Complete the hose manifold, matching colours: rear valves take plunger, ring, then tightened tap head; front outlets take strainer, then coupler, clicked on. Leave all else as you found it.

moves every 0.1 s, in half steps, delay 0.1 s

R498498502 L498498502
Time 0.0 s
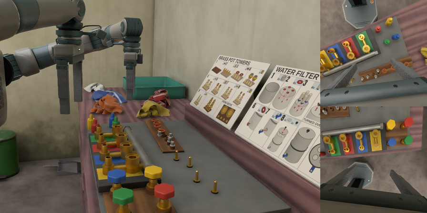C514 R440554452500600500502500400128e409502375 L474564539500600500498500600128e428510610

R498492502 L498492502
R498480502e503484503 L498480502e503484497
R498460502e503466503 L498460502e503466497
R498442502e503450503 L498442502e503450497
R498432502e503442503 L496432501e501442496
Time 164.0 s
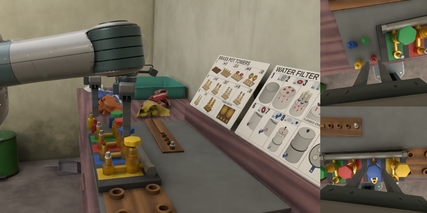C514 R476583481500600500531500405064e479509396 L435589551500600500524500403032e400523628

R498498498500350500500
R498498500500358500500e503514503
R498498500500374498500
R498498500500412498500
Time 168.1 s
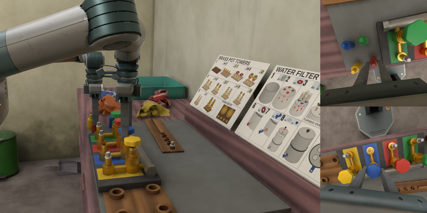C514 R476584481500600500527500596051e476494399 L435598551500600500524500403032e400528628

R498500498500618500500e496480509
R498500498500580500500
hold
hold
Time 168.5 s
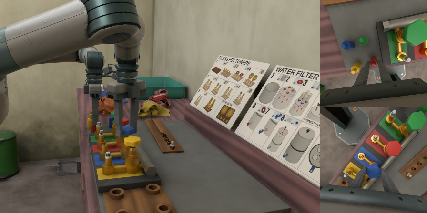C514 R476584481500600500574500568050e475491400 L435598551500600500524500403032e400528628

R498500498500514500500
hold
hold
R498500498500510500514 L498498498500500498468
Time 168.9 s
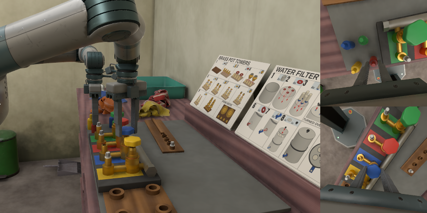C514 R476584481500600500576500565050e475491400 L435598551500600500524500403032e400528628

hold
hold
hold
R498494502 L498496500
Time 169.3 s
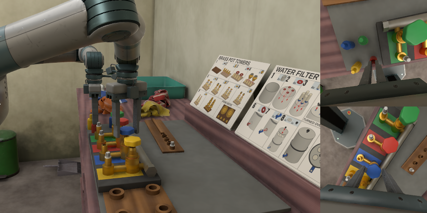C514 R476584481500600500579500562064e475491400 L435598551500600500524500403013e400528628

R498482500 L498482500
R500464500 L500464498
R503450503 L502442492
R510444508 L504424482
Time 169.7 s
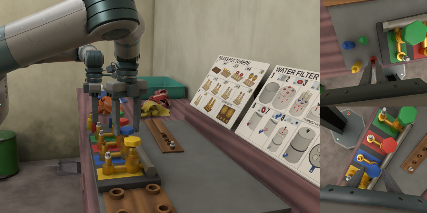C514 R476581481500600500579500561064e474489399 L435595551501600500524500403013e400526628

R528450523 L511408457
R547462537 L519402431
R567480550 L527402406
R579498559500500500464 L532408390e590426407
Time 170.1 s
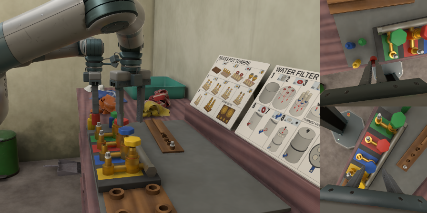C514 R481574485500600500579500561064e474487404 L437581544501600500524500403013e409516621

R585516562 L532422382
R586530564e523534581 L533438380
R586544566 L533458378
R586556566 L533476380
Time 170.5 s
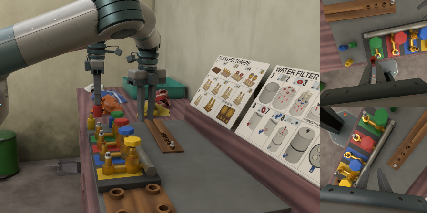C514 R495576495499600499579501561028e478492416 L443569526500600500524500403013e423506605

R586566566 L532494382
R586572564 L531508388
R579572560 L525522405
R568568554 L518528428
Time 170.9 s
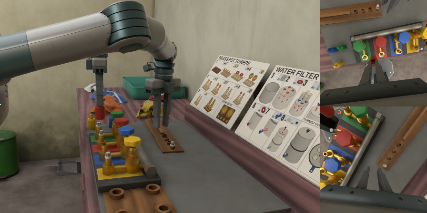C514 R508587506499600499579501561028e481501430 L449568507500600500524500403013e434506588

R549556539 L512530456
R531542525 L503526476
R515526514
hold
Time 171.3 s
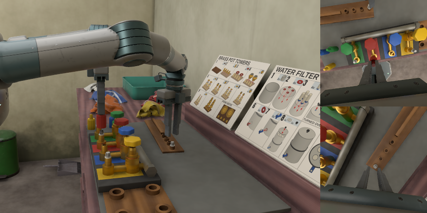C514 R516596512499600499579501561028e482508437 L451573500500600500524500403013e437508583

L498502500
L498500500
hold
R498498500
hold
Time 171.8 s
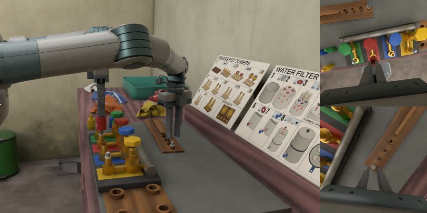C514 R517597513500600500579500561028e482509438 L451574500500600500524500403013e437509583

L498502502
L497506503
L497516503e499508504
L498528502
L498538500
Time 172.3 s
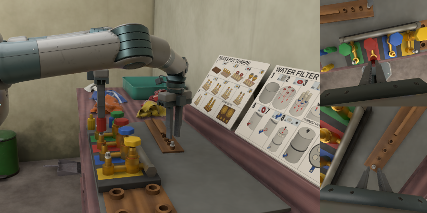C514 R517597513500600500579500561028e482509437 L451576500500600500524500403013e437510584

L498544500
L496544499
L496538499
L496526499
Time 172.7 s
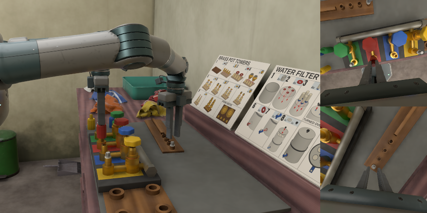C514 R517597513500600500579500561028e482509437 L451583500500600500524500403013e438514584

L498516500
hold
hold
hold
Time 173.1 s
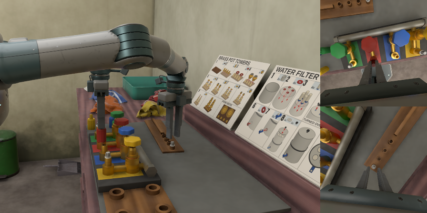C514 R517597512500600500579500561028e482509437 L451585500500600500524500403013e438516584

hold
L498504500
L498510500
L498520500
L498530500
L498538500
L498544500
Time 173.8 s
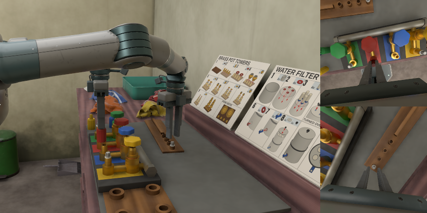C514 R517597513500600500579500561028e482509438 L451585500501600500524499403013e438516584

L498548502
L498548500
hold
hold
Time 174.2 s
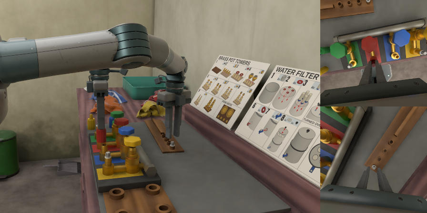C514 R516597513500600500579500561028e482509438 L451586500502600500525499403013e438517584

hold
L498532500
L498518500
L498506500
L498496500
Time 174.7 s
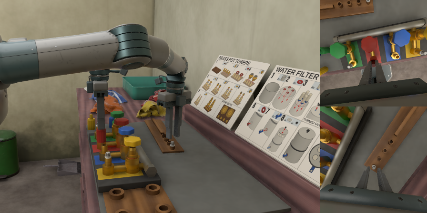C514 R517597513500600500579500561028e482510438 L451586500502600500524499403013e438516584

L498494500
hold
hold
hold
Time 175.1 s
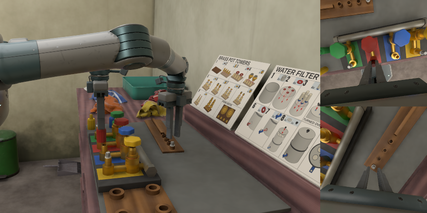C514 R517597513500600500579500561028e482509437 L451586500502600500524499403013e438516584

hold
hold
L498494500502500502515
hold
hold
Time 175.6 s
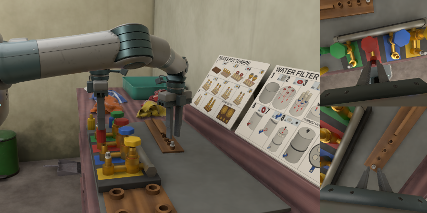C514 R517597513500600500579500561028e482509437 L451585500501600500524500403028e438516584

hold
L498494500
L498480500
L499464504
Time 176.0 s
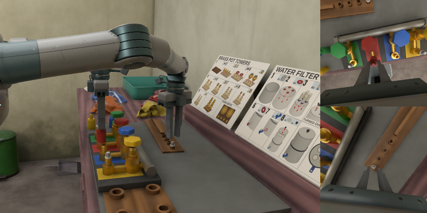C514 R517597513500600500579500561028e482509437 L451584500500600500524500403028e438515583

L499452512
L500448535e478466536
L501450568
L506458602
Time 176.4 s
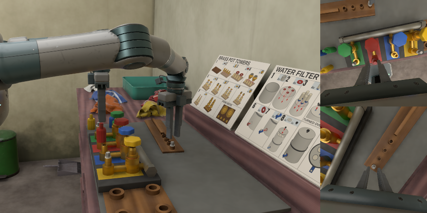C514 R517597512500600500579500561028e482509437 L452577505501600500524500403028e435510588

L507466625
L508476639500500500504
L509488643
L509502645e415520606
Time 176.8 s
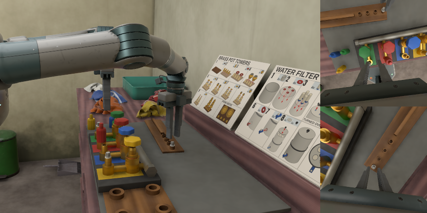C514 R517597513500600500579500561028e482509437 L453573525501600500524499403032e424510605

L509518645e412526599
L509534645
L508552641
L507560625
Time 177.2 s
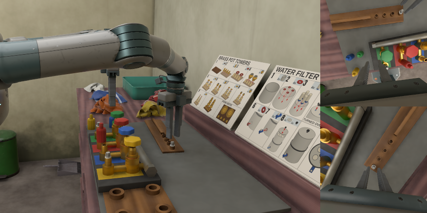C514 R517597513500600500579500561028e482509437 L454577549500600500524499403032e409515620

L505566599
L503560568
L502548539
L500530516
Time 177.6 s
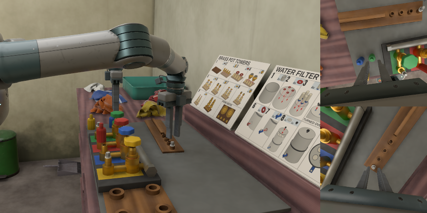C514 R517597513500600500579500561028e482509437 L455587562500600500524500403032e401522627

hold
hold
hold
hold
L498502498
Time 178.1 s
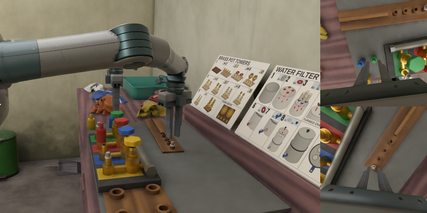C514 R517597513500600500579500561028e482509437 L455589563500600500524500403032e400523628

L499508496
L499520496
L499534496
L498540498
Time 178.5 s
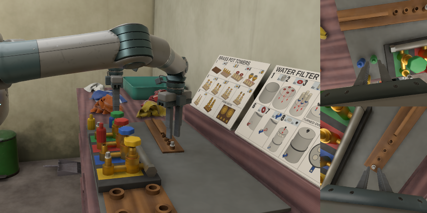C514 R517597513500600500579500561028e482509437 L455592563500600500524500403032e400525628

L498542498e502518498
L500530498
L498520498
hold
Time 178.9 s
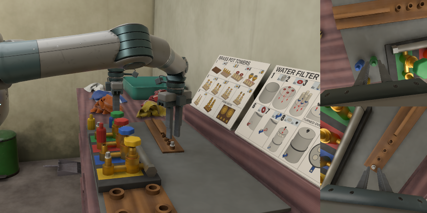C514 R517597513500600500579500561028e482509437 L455598563500600500524500403032e401527628

hold
hold
hold
L498498498500500500468
hold
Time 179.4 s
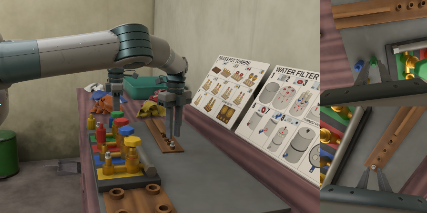C514 R517597513500600500579500561028e482509437 L455598563500600500524500403032e401527628

hold
hold
L498496498
L498482498
L497464493
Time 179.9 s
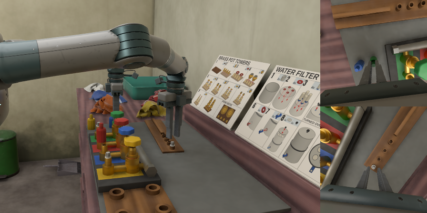C514 R517597513500600500579500561028e482509437 L455598563500600500524500403013e401527628

L494440482
L487426464
L480416442
L474414423
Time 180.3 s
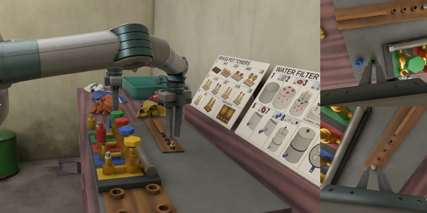C514 R517597513500600500579500561028e482509437 L454588558501600500524500403013e403522626

L471418410
L470424403
L467434400500500502500e558450441
L467442400e557452439
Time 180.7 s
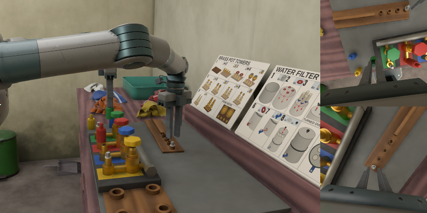C514 R517597513500600500579500561028e482509437 L450576544501600500524500403013e411514619

L466458402e555460438
L469472407
L474490423
L480506440
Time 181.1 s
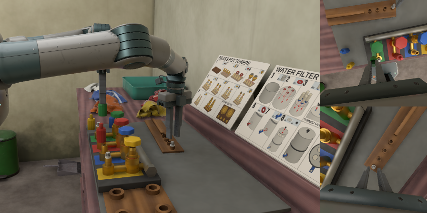C514 R517597513500600500579500561028e482509438 L446570529500600500524500403013e420508609

L486518462
L492524480
L494518490
hold
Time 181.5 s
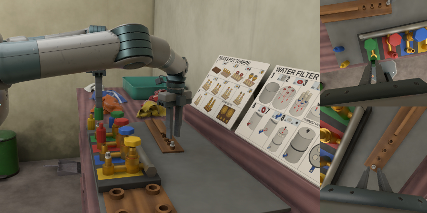C514 R517597513500600500579500561028e482509437 L444574525500600500524500403013e423510606

hold
L498500500
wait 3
L498502500
L498506500
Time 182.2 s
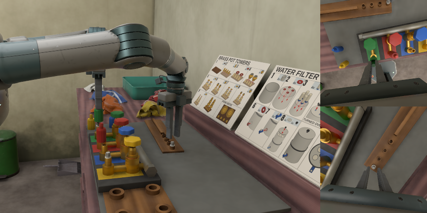C514 R517597513500600500579500561028e482509437 L444574525500600500524500403013e423510606

L498516500
L498528500
L498538500
L498544500
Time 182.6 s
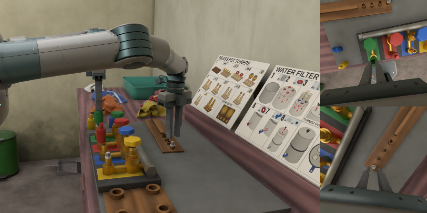C514 R517597513500600500579500561028e482509437 L444577525500600500524500403013e423513606

L498542500
L498538498
L498526498
L498516498
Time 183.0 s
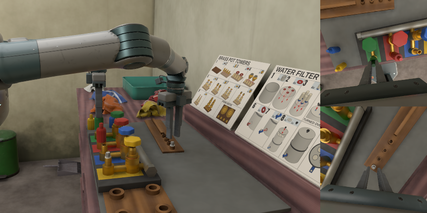C514 R517597513500600500579500561028e482509437 L444584525500600500524500403013e424517607

hold
hold
hold
hold
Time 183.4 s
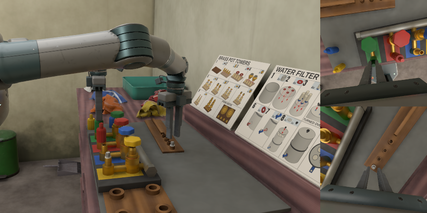C514 R517597513500600500579500561028e482509437 L444586525500600500524500403013e424518607

L498504500
L498510500
L498518500
L498528500
L498536500
L498544500
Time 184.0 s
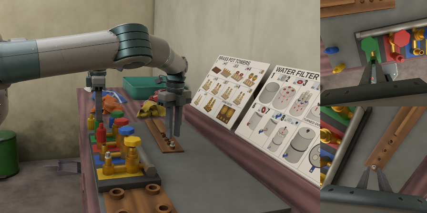C514 R517597513500600500579500561028e482509438 L444586525501600500524500403013e424518607

L498546500e502524500
L498546500e502526498
hold
L500546500
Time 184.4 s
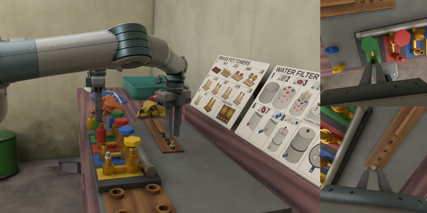C514 R516597513500600500579500561028e482509438 L444586525501600500525499403013e424518607

hold
hold
L500532500
L500518500
L500506500
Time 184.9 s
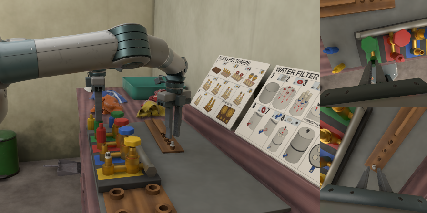C514 R517597513500600500579500561028e482510438 L444586525501600500524499403013e423518607

L498496500
L498494498
hold
hold
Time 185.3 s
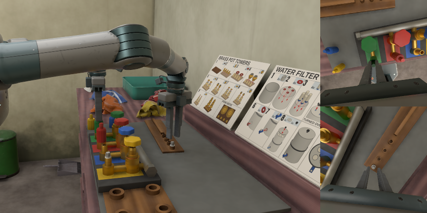C514 R517597513500600500579500561028e482509438 L444586525501600500524499403013e423518607

hold
hold
hold
L500494498502500502515
hold
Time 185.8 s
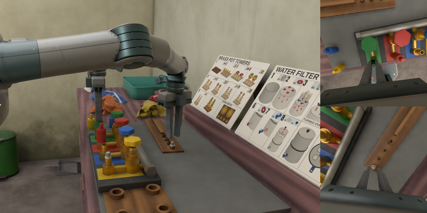C514 R517597513500600500579500561028e482509437 L444586525501600500524499403019e424518607

hold
hold
L498492500
L496478499
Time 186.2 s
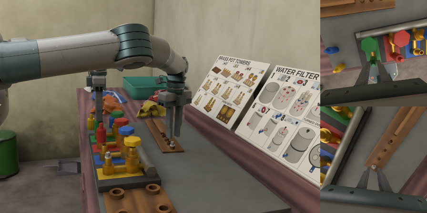C514 R517597513500600500579500561028e482509437 L444585525500600500524500403028e424517606

L497462503
L499454512
L502456535
L507468569
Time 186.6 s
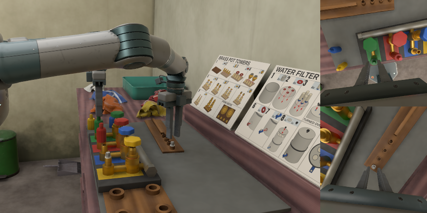C514 R517597513500600500579500561028e482509437 L444579526500600500524500403028e422514608

L510482603
L513496628e411514589
L514508642500500500504e400520591
L514518649e397522584
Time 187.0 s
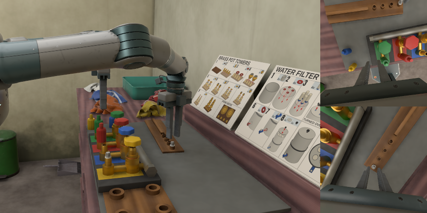C514 R517597513500600500579500561028e482509437 L446578545500600500524500403032e409515621

L514526649
L515532645
L513538628
L510540603
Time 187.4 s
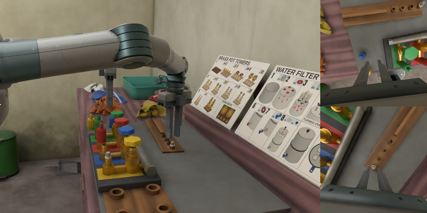C514 R517597513500600500579500561028e482509437 L449583568499600499524499403032e393520632

L505538571
L503532540
L500522516
hold
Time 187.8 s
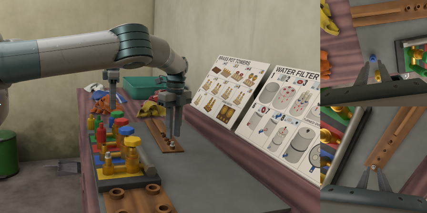C514 R517597513500600500579500561028e482509437 L449588577499600500524500403032e387523635

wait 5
L500498498
L501498496
hold
hold
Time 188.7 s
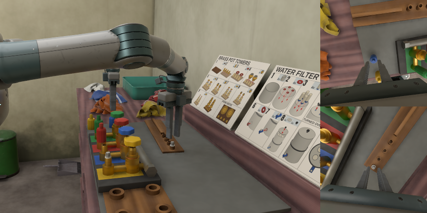C514 R517597513500600500579500561028e482509437 L450589577500600500524500403032e387524635

hold
R498504498
R498512498
R498528498
R498538498
